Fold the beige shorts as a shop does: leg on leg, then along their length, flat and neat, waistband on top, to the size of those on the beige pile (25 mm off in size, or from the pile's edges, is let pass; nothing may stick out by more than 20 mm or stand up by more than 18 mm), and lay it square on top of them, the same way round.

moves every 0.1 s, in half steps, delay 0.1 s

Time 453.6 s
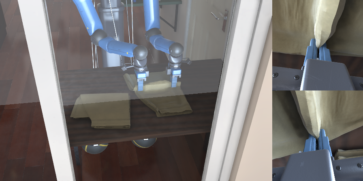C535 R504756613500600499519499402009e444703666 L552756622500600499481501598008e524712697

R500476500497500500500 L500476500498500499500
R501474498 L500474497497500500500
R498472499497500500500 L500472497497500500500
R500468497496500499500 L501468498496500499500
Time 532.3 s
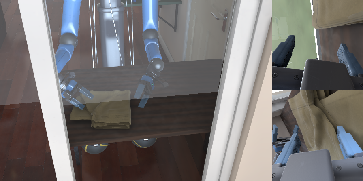C535 R440739559579561488440580510085e405699646 L503739559461547421521588542094e519709685

R485478514500488487500
R486482509498490489500
R492490507
hold
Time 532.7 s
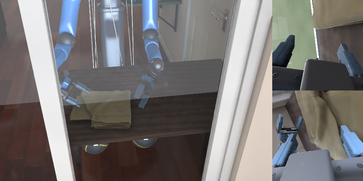C535 R436735562584553493447585504094e401698644 L503739559461547421521588542094e519709685

hold
hold
R514502491499504504477
R528502479501508508460
R538500473503510512460
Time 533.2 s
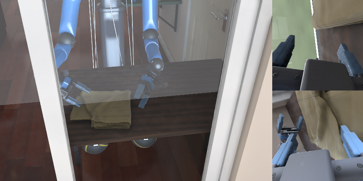C535 R437735561584554492446584505094e402698644 L503739559461547421521588542094e519709685

R541500469504512515460
R545502467501514516460
R545502467501514516460
R544502468502512514460
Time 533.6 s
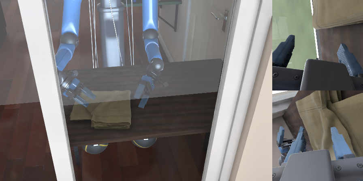C535 R446736554577563486438578512048e407697642 L503739559461547421521588542094e519709685

R543500470502510511466
R539502475
R534506481500502503500
R532512484
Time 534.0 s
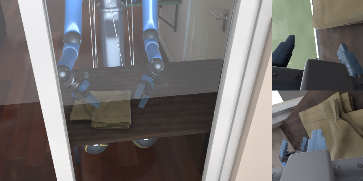C535 R456736547570569482433572517000e412694638 L503739559461547421521588542094e519709685

R529522484
R525528486
R520530490
R512526494
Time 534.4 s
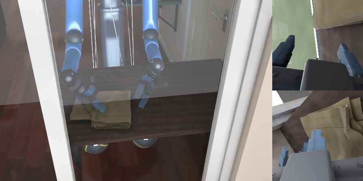C535 R462741544570569482433572518000e416689633 L503739559461547421521588542094e519709685

R507524498
R501520498
R498516499
R498514499
